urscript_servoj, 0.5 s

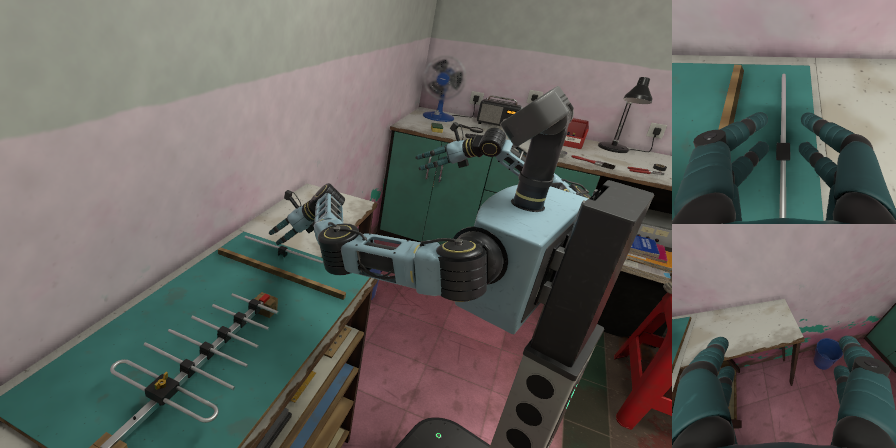R joints -24 69 47 130 62 -63 117, 503 -403 290, 87 0 -50, 0 -100 0, 112, tips 19 -66 131, 19 66 131, -19 66 131, -19 -66 131. L joints 75 10 -81 60 -147 71 -17, 706 89 90, 67 19 -72, 28 -96 0, 34, tips 19 25 131, 19 -25 131, -19 -25 131, -19 25 131. Torso joints 610. Base. Camera -201 963 804, 55 -69 -47, -75 -65 9
servoj([-0.4235, 1.2078, 0.8149, 2.2701, 1.0745, -1.1014, 2.0369]) # right
rq_move(0) # right
set_thumb([0.019, -0.066, 0.131]) # right
set_index([0.019, 0.066, 0.131]) # right
set_middle([-0.019, 0.066, 0.131]) # right
set_ring([-0.019, -0.066, 0.131]) # right
servoj([1.3067, 0.1791, -1.4183, 1.0424, -2.5737, 1.2363, -0.2969]) # left
rq_move(178) # left
set_thumb([0.019, 0.025, 0.131]) # left
set_index([0.019, -0.025, 0.131]) # left
set_middle([-0.019, -0.025, 0.131]) # left
set_ring([-0.019, 0.025, 0.131]) # left
set_torso([0.610])
set_base([0.000, 0.000, 0.0000])

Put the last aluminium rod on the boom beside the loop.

servoj([-0.4241, 1.2069, 0.8146, 2.2704, 1.0737, -1.1009, 2.0367]) # right
servoj([1.2933, 0.1796, -1.4479, 1.0340, -2.5768, 1.2088, -0.2727]) # left
rq_move(195) # left
set_thumb([0.019, 0.021, 0.131]) # left
set_index([0.019, -0.022, 0.131]) # left
set_middle([-0.019, -0.022, 0.131]) # left
set_ring([-0.019, 0.021, 0.131]) # left
set_base([0.000, 0.000, 0.0002])
